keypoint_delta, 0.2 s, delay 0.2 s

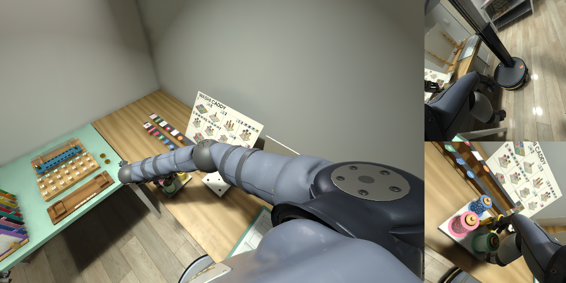R -210 711 354, 14 98 -12, 60 1 80, 53, tips 15 12 124, 24 81 126, 7 80 125, -10 41 63, -22 40 58. L -607 644 -29, 0 100 0, -98 0 18, 53, tips 15 -13 125, 24 -81 126, 6 -81 125, -10 -40 66, -22 -39 60. Base. Head -32 50. Camera 798, 0 77 64, 100 0 0

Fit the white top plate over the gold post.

R504472503498500496503500504t499500500i500500500m499500501r500499502l501499502 L500500500504500499496500501t500500500i500500500m500500500r500500500l500500499
